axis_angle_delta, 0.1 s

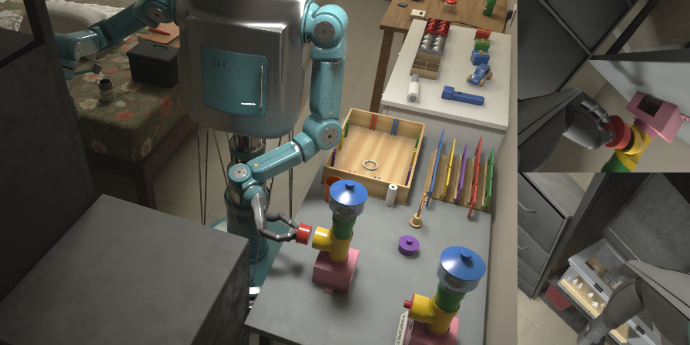R 360 -423 272, 0 0 -100, 100 0 0, 96, tips 15 -12 123, 21 106 124, 4 106 125. L 397 266 119, 7 100 0, -96 7 26, 9, tips 16 -34 124, 22 -59 125, 4 -56 125. Base. Camera 1320 453 1112, -73 -23 -64, -31 95 2

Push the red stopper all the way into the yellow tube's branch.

left position: 0.0 0.1 0.1; rotation: -0.01 -0.10 -0.99 0.3; gripper: 0.0; thumb: 0.1 -1.4 -0.4; index: -0.1 1.0 -0.3; middle: 0.0 0.6 -0.2
base: 0.0 0.0 0.0
